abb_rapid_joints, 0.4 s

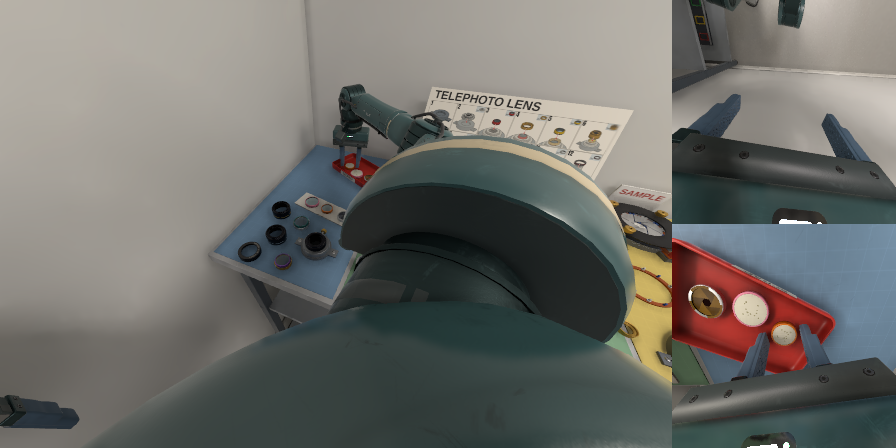R joints 47 70 -34 48 -110 92 -140, 399 -679 875, -1 -1 -100, 93 36 -1, 42. L joints 77 46 -73 127 87 -102 80, 347 152 958, 1 1 -100, 0 100 1, 110. Torso joints 376. Base. Head -58 47. Camera 72 -67 1304, 36 -58 -73, -85 -53 0
T_ROB_R: MoveAbsJ [46.5,69.9,-33.8,48.3,-110.3,91.5,-139.7], vmax, fine, tool0;
T_ROB_R: g_MoveTo 42.1;
T_ROB_L: MoveAbsJ [77.4,45.5,-73.0,127.3,87.3,-102.1,80.2], vmax, fine, tool0;
T_ROB_L: g_MoveTo 110.0;
Set_torso [376.3];
Set_base [0.0,0.0,0.0];
Set_head [-57.8,47.1];

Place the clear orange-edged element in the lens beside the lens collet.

T_ROB_R: MoveAbsJ [40.6,75.8,-32.3,61.7,-104.2,93.0,-135.7], vmax, fine, tool0;
